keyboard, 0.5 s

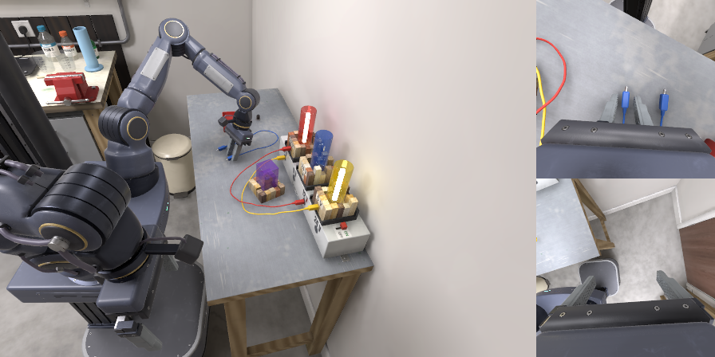R -144 461 200, 14 99 1, 3 0 -100, 110. L -108 737 882, -28 94 -20, -59 0 81, 28. Base. Camera 754, 3 70 72, 100 -4 0

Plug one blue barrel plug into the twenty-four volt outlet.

L> f1 x28
